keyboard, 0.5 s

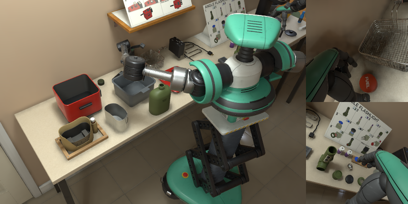R 757 803 1442, 0 100 0, -41 0 91, 96, tips 15 -12 123, 21 106 124, 4 106 125, -13 107 122, -28 104 102. L -90 1052 1365, 15 99 -1, 1 -1 -100, 45, tips 15 -6 125, 15 -87 126, 6 -44 74, -10 -40 66, -21 -39 60. Base. Camera 1985, 2 72 70, 100 -3 0

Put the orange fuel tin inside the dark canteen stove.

L> d2 f16 w2 x1
